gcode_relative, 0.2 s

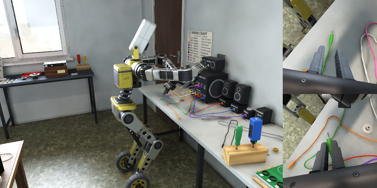R 361 -218 179, -40 42 -82, 73 68 0, 9. L 292 -24 80, -23 52 -82, 91 40 0, 23. Base. Camera -500 -1647 698, 31 89 -33, 94 -34 -4

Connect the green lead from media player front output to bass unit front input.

T1 G91 G1 X0.0 Y0.0 Z0.0 A0.0 B0.0 C0.0 S0.0
T2 G91 G1 X-3.5 Y9.3 Z-9.1
